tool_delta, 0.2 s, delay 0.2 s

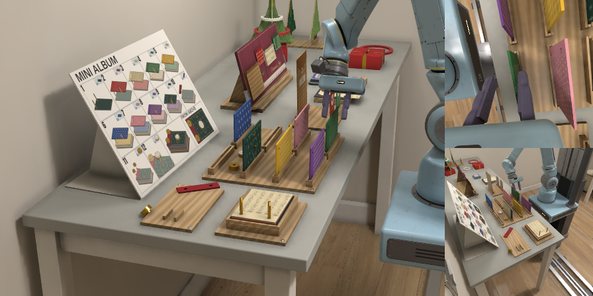R 235 584 1645, -19 85 -50, -94 -1 33, 34. Camera 683, -1 38 93, 100 2 0

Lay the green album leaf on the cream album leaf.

R494494512500500500500
